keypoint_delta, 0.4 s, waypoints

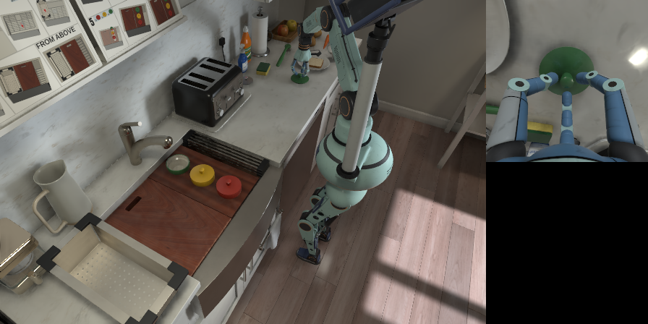R 321 995 1638, 0 100 -1, -49 -1 -87, 32, tips 0 -25 146, 21 12 145, -20 12 146. Base. Camera 1299, -1 73 69, 100 1 0

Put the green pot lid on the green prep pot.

R500512498503499508497501500t500498501i501501501m498501501 B500500500
